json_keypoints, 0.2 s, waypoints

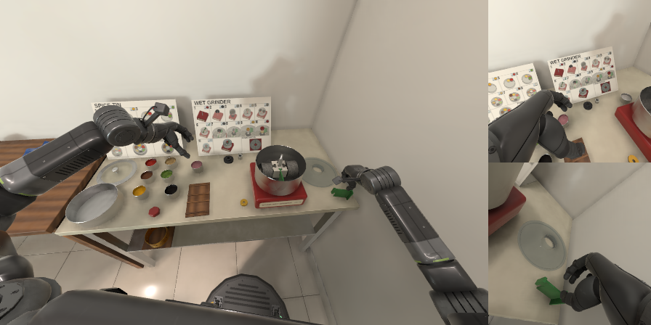R 520 -375 98, 8 -22 -97, 100 -1 9, 20, tips 15 29 125, 23 65 125, 6 64 125, -10 40 66, -21 39 60. L 476 258 283, 12 -45 -88, -97 -26 0, 72, tips 15 -3 124, 24 -90 125, 7 -90 125, -10 -40 66, -22 -39 59. Base. Head 7 47. Camera 70 10 662, 68 8 -73, 12 -99 0
{"right": {"points": [509.9, -348.2, 214.9, 500.1, -374.6, 96.6, 540.0, -374.9, 100.1], "thumb": [15.1, 29.3, 124.7], "index": [23.5, 64.6, 125.2], "middle": [6.2, 64.1, 125.5], "ring": [-9.9, 40.5, 66.3], "little": [-21.5, 38.7, 59.7]}, "left": {"points": [460.7, 312.2, 388.7, 431.3, 245.7, 282.7, 520.1, 269.6, 283.0], "thumb": [15.1, -3.3, 124.3], "index": [23.5, -90.2, 125.4], "middle": [6.8, -90.2, 125.4], "ring": [-9.9, -40.2, 66.0], "little": [-21.6, -38.9, 59.4]}, "base": [0.0, 0.0, 0.000], "head": [0.120, 0.819]}

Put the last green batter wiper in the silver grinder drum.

{"right": {"points": [509.5, -350.8, 212.8, 499.1, -377.4, 94.5, 539.4, -378.0, 98.0], "thumb": [15.2, 29.6, 124.7], "index": [23.5, 64.5, 125.2], "middle": [6.1, 64.2, 125.5], "ring": [-10.0, 40.5, 65.8], "little": [-21.1, 38.9, 59.3]}, "left": {"points": [460.8, 312.3, 388.8, 431.4, 245.9, 282.7, 519.9, 269.7, 283.0], "thumb": [15.0, -3.5, 124.3], "index": [23.3, -89.9, 125.4], "middle": [6.4, -90.7, 125.4], "ring": [-10.0, -40.2, 65.8], "little": [-21.4, -38.9, 59.4]}, "base": [-0.1, 0.1, 0.000]}
